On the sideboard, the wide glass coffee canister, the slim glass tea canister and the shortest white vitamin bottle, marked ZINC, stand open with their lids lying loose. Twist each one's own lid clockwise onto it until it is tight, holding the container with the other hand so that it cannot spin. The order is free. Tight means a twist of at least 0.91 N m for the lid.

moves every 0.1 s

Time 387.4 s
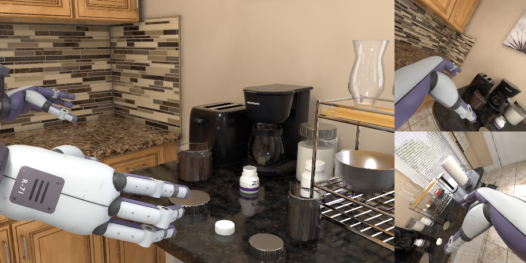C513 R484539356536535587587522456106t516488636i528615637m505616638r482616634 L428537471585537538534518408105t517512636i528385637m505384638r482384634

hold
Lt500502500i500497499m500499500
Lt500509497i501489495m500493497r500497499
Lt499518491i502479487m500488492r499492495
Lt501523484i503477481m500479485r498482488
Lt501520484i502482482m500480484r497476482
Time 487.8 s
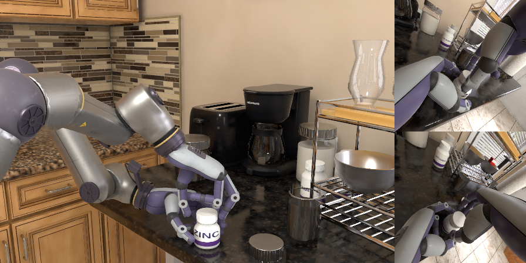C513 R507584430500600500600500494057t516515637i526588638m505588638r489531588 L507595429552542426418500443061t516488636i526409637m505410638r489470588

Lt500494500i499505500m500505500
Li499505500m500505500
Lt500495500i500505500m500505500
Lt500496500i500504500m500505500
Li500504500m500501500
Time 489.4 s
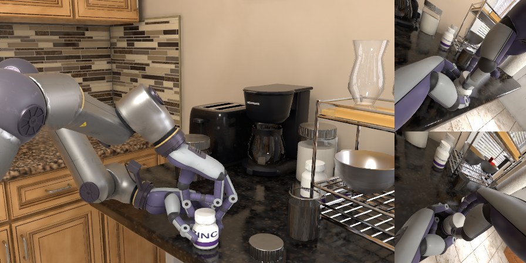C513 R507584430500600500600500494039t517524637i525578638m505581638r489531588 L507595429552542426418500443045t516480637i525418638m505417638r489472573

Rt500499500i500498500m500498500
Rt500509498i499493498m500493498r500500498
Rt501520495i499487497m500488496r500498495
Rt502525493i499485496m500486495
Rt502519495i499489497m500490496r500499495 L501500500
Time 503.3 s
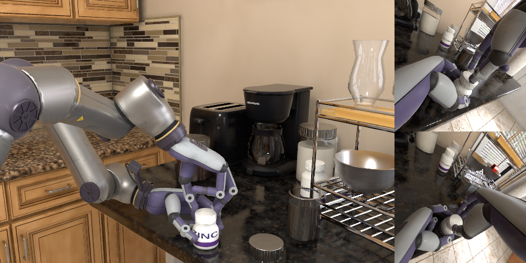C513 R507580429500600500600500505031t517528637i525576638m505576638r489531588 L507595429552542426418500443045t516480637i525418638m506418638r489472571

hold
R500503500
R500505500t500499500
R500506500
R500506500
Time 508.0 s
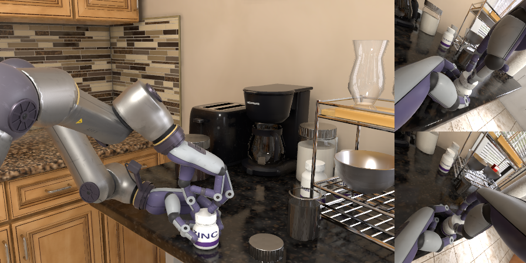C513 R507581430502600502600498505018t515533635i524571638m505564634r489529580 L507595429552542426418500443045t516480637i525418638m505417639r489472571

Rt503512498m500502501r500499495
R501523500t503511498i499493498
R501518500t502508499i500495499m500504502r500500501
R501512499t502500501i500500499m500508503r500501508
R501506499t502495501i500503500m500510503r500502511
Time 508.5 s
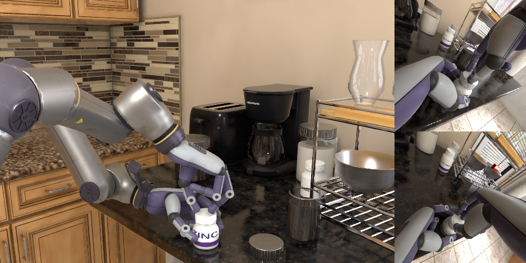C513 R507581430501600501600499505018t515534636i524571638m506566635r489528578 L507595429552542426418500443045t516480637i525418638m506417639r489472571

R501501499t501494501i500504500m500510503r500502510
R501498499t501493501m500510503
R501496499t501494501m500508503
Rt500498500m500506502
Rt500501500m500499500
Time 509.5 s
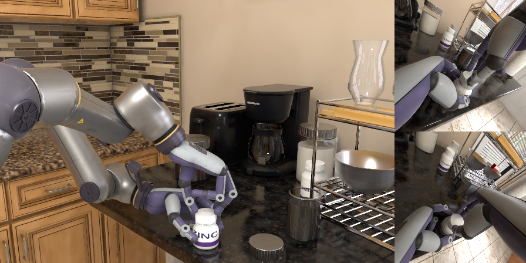C513 R507581429501600500600499505031t517528637i525575638m505575638r489530588 L507595429552542426418500443045t516480637i525418638m505417639r489472571

R500509500t501514497i500494499m500493498r500499496
R500512500t502523494i499490498m500489496r500498495
R500514500t502523493i499490497m500489496r500499495
R500516500499500501500t502521494r500499495
R500519500t502515496i500495499m500492498r500499495
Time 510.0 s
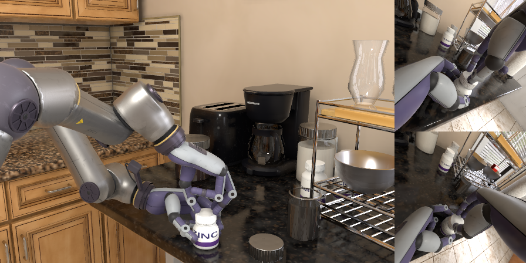C513 R507581430501600501600498505022t517533636i524571637m506573637r489529582 L507595429552542426418500443045t516480637i525418638m506417639r489472571

R500521500t501512497i500496499m500493498r500499495 Li500516496
R500523500t501511497i500497499m500494498r500499495
Rt501509498i500498500m500495499r500499495
Ri500499500r500499495
Rt501510498i500498500r500500496
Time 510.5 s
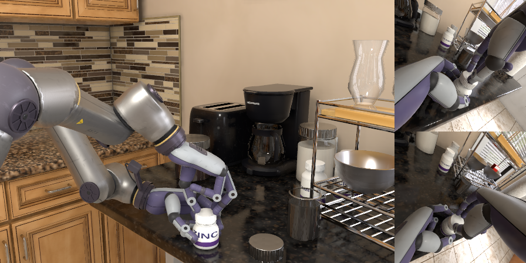C513 R507581430501600502600499505022t516533635i524570637m505573636r489527575 L507595429552542426418500443045t516480637i525418638m505417639r489472571

Rr500501497
R500523500498501501500r500501498
R500523501498506501500
R500523502498511501500
R500523502498514501500
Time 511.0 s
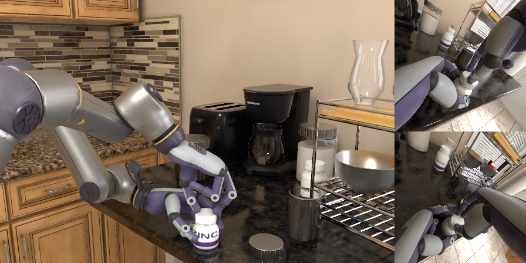C513 R507581430502600501600499494022t513533635i524570636m506573636r489528571 L507595429552542426418500443045t516480637i525418638m505417639r489472571

R500523502498513501500t504509499i500499500
R499523501499509501500t505508499m500496499
Rt506507499i500501500
hold
Rt507503500i500502500m500497500
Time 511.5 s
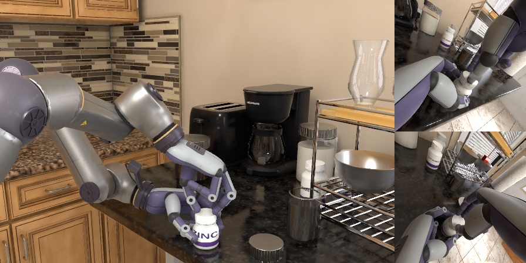C513 R507581430502600501599498485022t510533635i524570636m505574636r489528571 L507595429552542426418500443045t516479637i525417638m506417639r489472571

R500523500498502502500t507502501i500502501r500500502
R500523500499509502500m500497501r500501505 Lt501470492i500516496m499515495
R500523501499514502500r500501506
R499523500499511501500i500503501r500501506
Rt509503500
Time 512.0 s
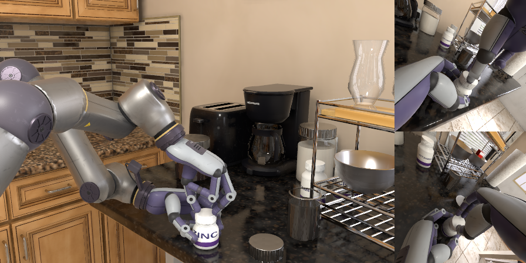C513 R508581431502600501596498473021t507533635i524569636m505573636r489529577 L507595429551542425418500443045t516479637i525417638m505417638r489472571

Rt509504500i500503501m500497500r500500501
Rt510505500i500502501r500499498
R499523500499503502500t510506500m500496500r500499496
R499523500499508503500t510507500i500501501m500495500r500500495
R499523500499512503500t510509499i500501500r500500496
R498523500499509502500t510508499r500500497
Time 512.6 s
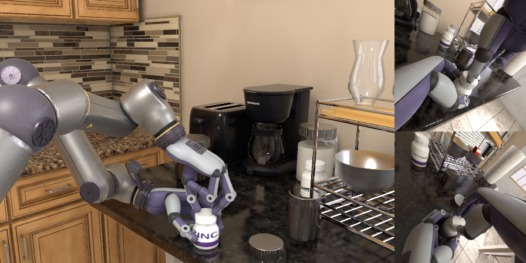C513 R508581431502600501593498464021t506533635i524568636m506573636r489529573 L507595429551542425418500443045t516479637i525417638m506417638r489472571

R498523500t511507500m500496500r500500498
Rt512506500i500502501r500500498
hold
R498523500500503503500
R499523500500508503500
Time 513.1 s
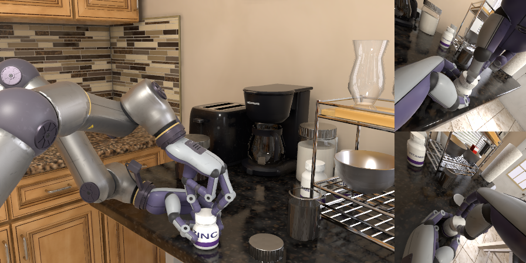C513 R508582431503600500592498462021t505534634i524568636m505573636r489528571 L507595429551542425418500443045t516479637i525417638m505417638r489472571

R499523500500512502500
R498523500499510502500
Rt513505501i500503501
hold
R498523500500502503500t513504501m500497501
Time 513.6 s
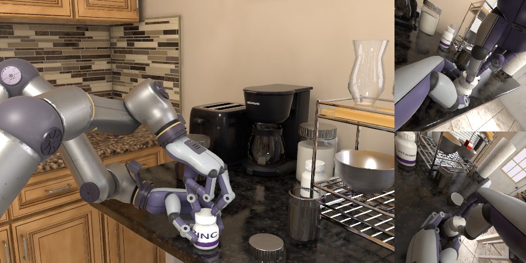C513 R508582431503600500588497453020t503534634i524568636m505573636r489528571 L507595429551542425417500443045t516479637i525417638m505417638r489472571

R498522500500501503500t513503501i500504501
R498521500500496503500t513502501
R498519500500490502500
R498517500500485502500 Lt503470492i500516496m499516495
R499515501500482502500t511504501i500502501
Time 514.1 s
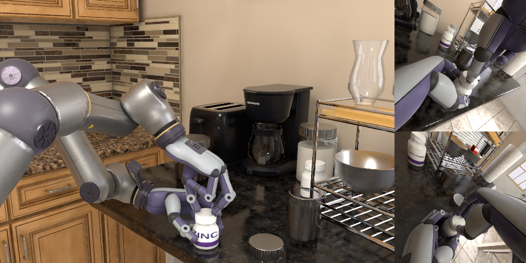C513 R508581431502600500594498466022t508533635i524570636m506573636r489528571 L507595429551542425418500443045t516479637i525417638m505417638r489472571

R499513502500482502500t509506499m500496500
R499511502500485501500t507508499m500496500
R499507502500491501500t506507499
R499501502500496501500t504506499
R500491502m500497500 Lt500470492i500516497m499515496
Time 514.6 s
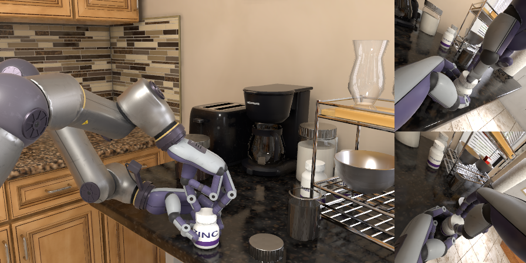C513 R508581430501600499599499487023t514532636i524571637m506573637r489528571 L507595430552542426418500443045t518479637i525417637m505417638r489472571

R500481502t503504499 L500501499
R500480501t501502500
R500486500t500493502i500502501m500503501r500502513
R500493499m500503501
R500497500r500503511
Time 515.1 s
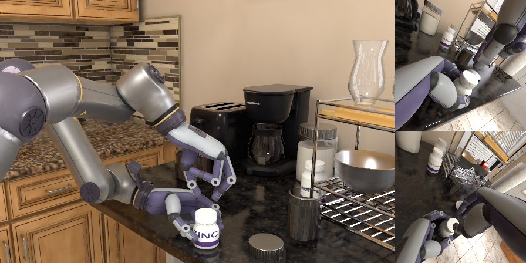C513 R508573431500600500599499488024t516532636i524573638m506573638r489529581 L507595429552542426418500443045t517479637i525417637m506417638r489472571

Rr500501507
hold
Ri500501500r500500503
Rt516506500i501515501m500506502r500501503
Rt543525491i504543497m500526505r499511522
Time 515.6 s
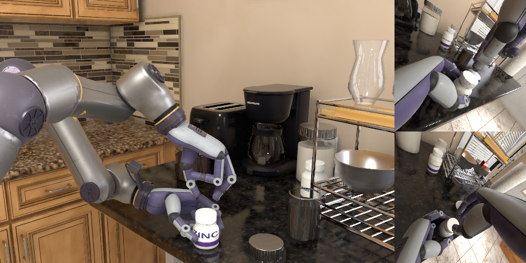C513 R508573431500600500599500488028t520531637i525577638m505574638r489531588 L507595429552542426418500443045t517479637i525417637m505417638r489472571

Rt554546475i506563485m500564497r496553546
Rt538561458i507561473m500579479r492599534
Rt503562452i505542472m500563471r490608499
Rt490540467i503521481m500530480r493571479
Rt491517485m500512489r496534477
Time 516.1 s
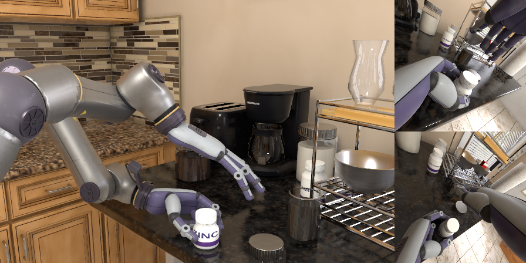C513 R508573431500600500599499488037t573604589i533653612m505661620r480639625 L507595429552542426418500443045t517479637i525417637m505417638r489472571

Rt492505498i500503496m500506494r499513488
R500500500501499501500t494502501m500504495r499507492
R501501500502496503500i500501499
R502503500503491506500m500501499
R503505501504488509500t500501499
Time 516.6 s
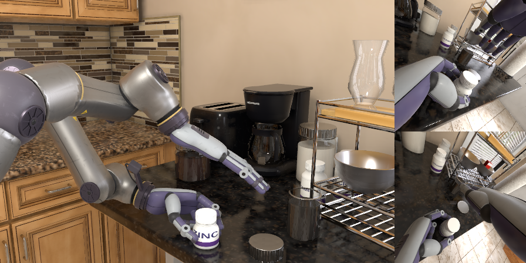C513 R508574431496600502600504494034t561614583i533659605m506670611r478660606 L507595429552542426418500443045t517479637i525417637m506417638r489472571

R503506501506486509500 Li500516497
R503506501507485508500 Li500516497
R503505500508485508500 Li500516497
R503507501508485507500t501500500 Li500516497
R503506501509485505500 Li500516497
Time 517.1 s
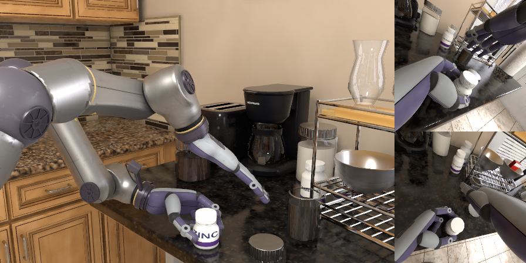C513 R508577432478597511595519523034t562614581i533659605m505670611r478660606 L507595429552542426418500443045t517479637i525417638m505417638r489472571

R503506501510485503500t499500500 Li500516497
R503508500510485502500t497501501 Li500516496m499516495
R502508501511485501500t496501501 Li500516496m499516495
R502508501512486499500t495502500 Li500516496
R502508501512487497500t498501500 Li500515497m499515496
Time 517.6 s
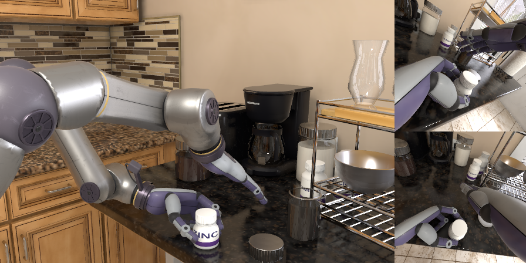C513 R509581433471593522584513553033t559615582i533659605m505670611r478660606 L507595429552542426418500443045t517479637i525418637m505417638r489472571

R502509501512487495500t501500500 Li500515497
R501510501512489493500 Li500515497
R501510501512491491500t502499500 Lt500470492i500515497
R501510501511493489500t502499500 Li500515497m499515495
R501510501509495488500t501500500 Li500516497m499515495
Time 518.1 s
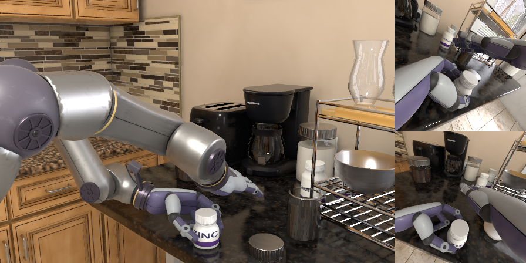C513 R510586435479590538572488569034t561614582i533659605m505670611r478660606 L507595429552542426418500443045t517479637i525417638m506417638r489472571

R499510502507497486500 Li500515497
R499510503506498484500 Li500516497m499515496
R498509503503499483500t501500500 Li500516497m499515496
R499510503500501483500t501500500 Li500516497m499515496
R499510503498503483500 Li500515497m499515496
